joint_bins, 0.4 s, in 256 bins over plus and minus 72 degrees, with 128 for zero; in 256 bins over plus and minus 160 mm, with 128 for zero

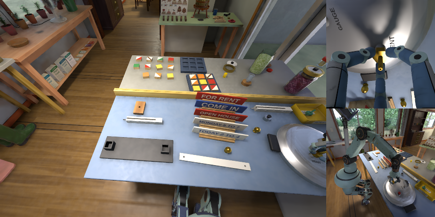R joints 46 26 90 10 56 169, 363 -377 83, 0 0 -100, -77 64 0, 21, tips 0 -18 145, 16 9 145, -16 9 145. Torso joints 144. Base. Head 15 54. Camera 55 229 604, 57 15 -81, 26 -97 0

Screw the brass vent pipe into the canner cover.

128 128 128 128 128 126 34 128 119 132 140 134 134 117 135 134 128 128 128 128 128 128
